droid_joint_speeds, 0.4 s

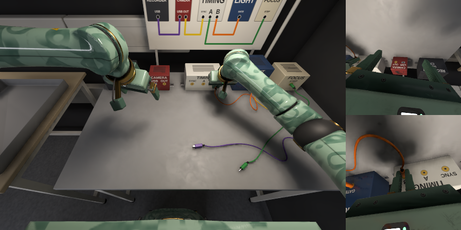R joints 65 29 -50 86 66 -99 70, 661 -208 55, 53 -2 -85, 1 100 -2, 10. L joints 113 38 -99 121 101 -89 97, 495 112 158, 41 -10 -90, 26 97 1, 110. Torso joints 285. Base. Head 0 52. Camera 162 0 463, 61 0 -79, 0 -100 0

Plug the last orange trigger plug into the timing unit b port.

[0.04, -0.06, 0.00, -0.14, -0.03, 0.06, -0.08, 1.00, 0.00, 0.00, 0.00, -0.01, 0.00, 0.00, -0.01, 0.00, 0.000, 0.000, 0.000, 0.000, 0.00, 0.00]
